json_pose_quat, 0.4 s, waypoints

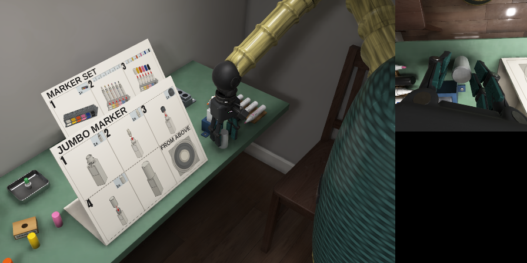R 505 -393 46, 0 0 -100, 64 77 0, 51. Camera 249 576 933, 25 -71 -66, -94 -34 0
{"arm": {"position": [0.505, -0.393, 0.046], "rotation": [0.001, -0.339, -0.941, -0.001], "gripper": 0.051}}

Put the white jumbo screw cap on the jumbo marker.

{"arm": {"position": [0.506, -0.393, 0.046], "rotation": [0.000, -0.339, -0.941, -0.001], "gripper": 0.011}}
